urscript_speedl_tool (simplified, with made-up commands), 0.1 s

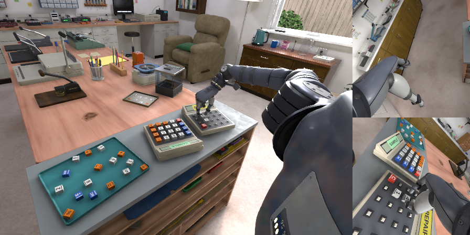R 157 476 776, -2 100 0, -92 -1 -39, 11, tips 15 29 124, 15 67 125, 7 45 63, -10 43 56, -22 42 51. L -258 240 -26, 0 100 0, 98 0 -19, 96, tips 15 12 123, 21 -106 124, 4 -106 125, -13 -107 122, -28 -104 102. Base. Camera 534, 3 55 84, 100 -6 0

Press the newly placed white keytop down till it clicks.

right: speedl(in_tool([-0.007, 0.071, -0.013, -0.23, -0.03, 0.01]), a=5)
right: rq_move(190)
right: set_thumb([0.000, -0.075, 0.000])
right: set_index([0.000, 0.079, 0.000])
right: set_middle([0.000, -0.003, 0.018])
right: set_ring([0.000, -0.002, -0.017])
right: set_little([0.000, 0.000, 0.000])
left: speedl(in_tool([0.000, 0.000, 0.000, 0.00, 0.00, 0.00]), a=5)
left: rq_move(0)
left: set_thumb([0.000, 0.000, 0.000])
left: set_index([0.000, 0.000, 0.000])
left: set_middle([0.000, 0.000, 0.000])
left: set_ring([0.000, 0.000, 0.000])
left: set_little([0.000, 0.000, 0.000])
set_base([0.000, 0.000, 0.00])
